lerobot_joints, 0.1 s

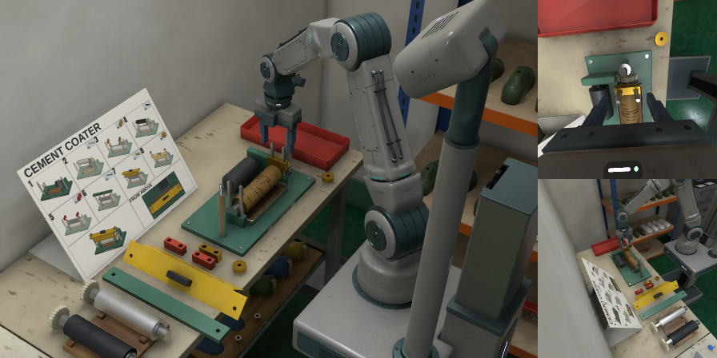R joints 24 23 1 107 -1 50 65, 496 -188 149, 0 0 -100, -100 -4 0, 68. Torso joints 483. Base. Camera -352 1030 1208, 46 -64 -62, -81 -59 1
{"j1.pos": 24.5, "j2.pos": 23.0, "j3.pos": 1.3, "j4.pos": 107.1, "j5.pos": -0.7, "j6.pos": 50.1, "j7.pos": 64.8, "grip.pos": 62, "t1.pos": 483.5, "forward.pos": 0.0, "left.pos": 0.0, "turn_left.pos": 0.0}

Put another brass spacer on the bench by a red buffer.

{"j1.pos": 24.0, "j2.pos": 26.4, "j3.pos": 0.9, "j4.pos": 108.9, "j5.pos": -0.9, "j6.pos": 45.0, "j7.pos": 65.0, "grip.pos": 62, "t1.pos": 483.5, "forward.pos": -0.1, "left.pos": 0.0, "turn_left.pos": 0.0}
